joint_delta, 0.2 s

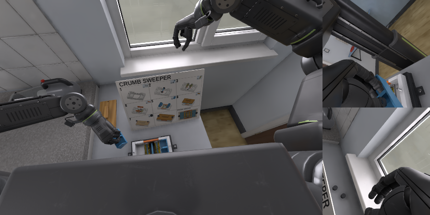R joints 95 49 -78 109 85 -69 22, 521 -117 381, 0 0 -100, 76 64 0, 14, tips 13 26 104, 20 52 105, 5 53 105, -8 34 55, -18 33 50. L joints 79 73 -107 134 116 -64 -108, 242 176 173, 3 -26 -96, 86 49 -11, 2, tips 13 -31 104, 20 -46 105, 4 -44 106, -8 -35 47, -18 -35 43. Torso joints 851. Base. Head -5 62. Camera 117 -5 653, 47 -4 -88, -9 -100 0

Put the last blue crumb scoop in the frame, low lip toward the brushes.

R500500500500501500499501t500501500m499500500r500500499l500500500 L525318473521468466608499t501489496i499505498m500506497r500500500l500500500
